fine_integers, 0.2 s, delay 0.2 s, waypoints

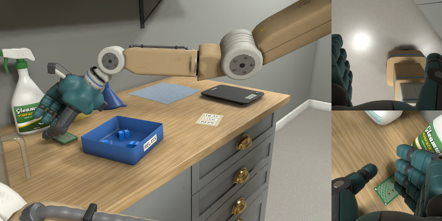R 850 -393 63, 74 0 -68, 20 -96 21, 36, tips 0 -33 180, 43 29 183, 14 29 183, -14 29 183, -43 29 183. L 654 241 -12, 0 0 -100, 0 -100 0, 156, tips 0 97 180, 43 -93 183, 14 -93 183, -14 -93 183, -43 -93 183. Camera 533 357 382, -2 -93 -36, -100 3 -3
85035,-39317,6312,27490,4065,12053,3574,0,-3291,18039,4273,2864,18320,1424,2864,18320,-1424,2864,18320,-4273,2864,18320,65367,24109,-1184,-31393,-9,36,15640,0,9661,18023,4273,-9339,18343,1425,-9339,18343,-1424,-9339,18343,-4273,-9339,18343

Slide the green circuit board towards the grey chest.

84843,-38919,5112,27527,4067,11960,3578,0,-3375,18014,4273,2903,18330,1424,2903,18330,-1424,2903,18330,-4273,2903,18330,65348,24125,-1137,-31407,-8,17,15640,0,9662,18023,4273,-9339,18342,1425,-9340,18342,-1424,-9339,18342,-4273,-9339,18342
